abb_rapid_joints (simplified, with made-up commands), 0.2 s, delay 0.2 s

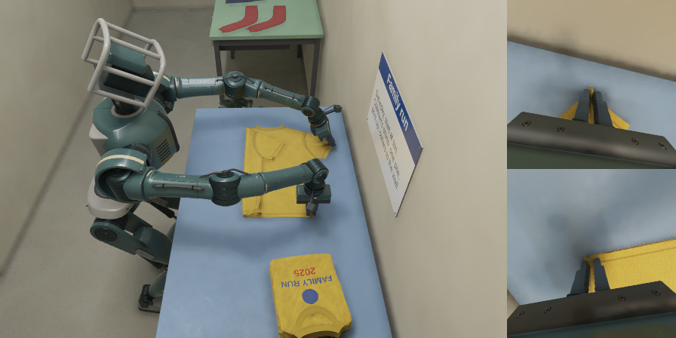R joints 97 14 -117 46 -67 77 -63, 623 -166 794, 0 1 -100, -100 0 0, 10. L joints 88 13 -102 34 87 -54 26, 742 187 797, 49 -1 -87, 0 -100 1, 9. Torso joints 260. Base. Camera 458 -1020 1906, -2 69 -72, 100 1 -3
T_ROB_R: MoveAbsJ [96.8,14.0,-117.2,45.8,-66.7,76.6,-62.5], v10, fine, tool0;
T_ROB_R: g_MoveTo 10.4;
T_ROB_L: MoveAbsJ [88.0,12.6,-102.4,34.3,87.4,-54.1,25.8], v10, fine, tool0;
T_ROB_L: g_MoveTo 9.5;
Set_torso [260.2];
Set_base [0.0,0.0,0.0];

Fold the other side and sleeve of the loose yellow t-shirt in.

T_ROB_R: MoveAbsJ [96.7,14.1,-117.5,46.6,-66.9,76.8,-62.0], v20, fine, tool0;
T_ROB_R: g_MoveTo 7.5;
T_ROB_L: MoveAbsJ [87.4,12.0,-102.0,32.7,87.8,-54.1,24.5], v40, fine, tool0;
T_ROB_L: g_MoveTo 6.5;
Set_base [-0.1,0.0,0.0];
